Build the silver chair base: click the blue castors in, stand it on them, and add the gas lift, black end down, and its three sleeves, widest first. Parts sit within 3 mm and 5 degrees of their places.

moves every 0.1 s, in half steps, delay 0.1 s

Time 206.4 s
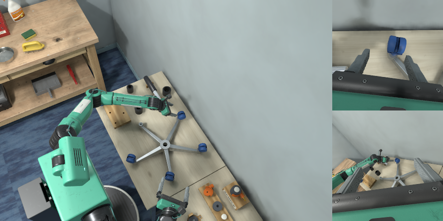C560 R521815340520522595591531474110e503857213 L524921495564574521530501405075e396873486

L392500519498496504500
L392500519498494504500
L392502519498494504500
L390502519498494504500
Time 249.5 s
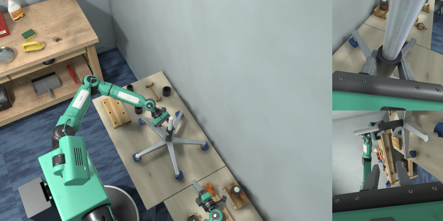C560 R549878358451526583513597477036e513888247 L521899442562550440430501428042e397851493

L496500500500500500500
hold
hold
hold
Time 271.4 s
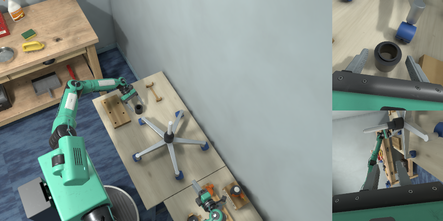C560 R548878358451526583513597477036e513888247 L464943510559556442430500428081e370862491

L511520483
L505510492
hold
hold
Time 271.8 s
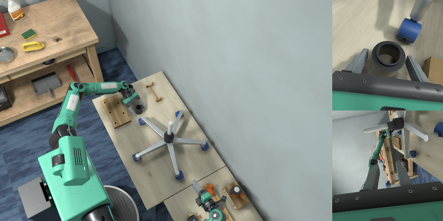C560 R548878358451526583513597477036e513888247 L467948507559556443430500428081e373865490

L500498498500500500473
hold
hold
L498496498
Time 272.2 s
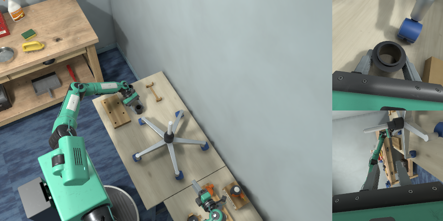C560 R548878358451526583513597477036e513888247 L467948507559556442430500428058e373865490

hold
L498498498500500500495
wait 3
L498482498
L498464498
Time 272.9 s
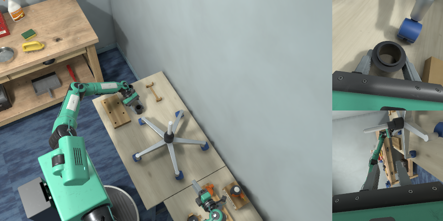C560 R548878358451526583513597477036e513888247 L467948507559556442430500428058e373865490

L498438498
L500414494e471452512
L505400490e471446512
L511398483e473452508
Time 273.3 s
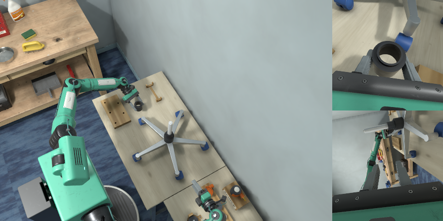C560 R548877358451526583513597477036e513888247 L467933507559556443431500428058e367857492

L518400475e477458506
L523402468
L529408460
L536412453
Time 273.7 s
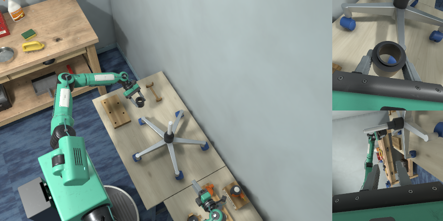C560 R548878358451526583513597477036e514888247 L472911501559556443431500428058e361847494

L538418449
L541420445
L543422443
L543422443
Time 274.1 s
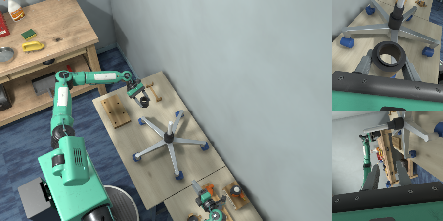C560 R548877358451526583513597477036e514888247 L481894490559556443431500428058e360842494

L543422445e526482506
L543422445e530482506
L543422445e536482507
L543424443e540480507
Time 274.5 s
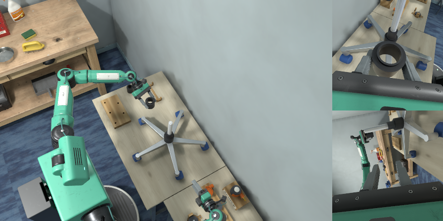C560 R548878358451526583513597477036e513888247 L491877478559556443431500428058e365838496

L545428439500502498500
L549434436
L554448432
L556462426
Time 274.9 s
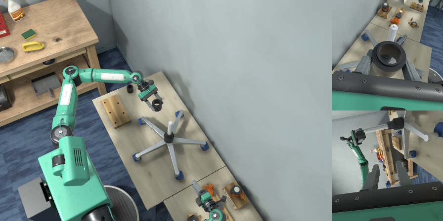C560 R548877358451526583513597477036e514888247 L502862464559556442430500429058e374834497

L558478424
L556490430
L540496447
L523500468e534490497
